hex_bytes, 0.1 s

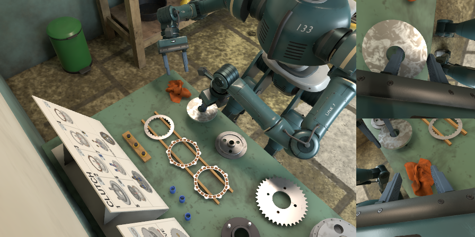R -2 798 799, 19 66 -72, -97 0 -25, 60. L 120 848 666, -13 97 21, 87 1 49, 49. Base. Camera 889, 0 81 58, 100 0 0

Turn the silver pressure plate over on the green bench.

8088057F98008008007467FF80080080680B802EC0800800800
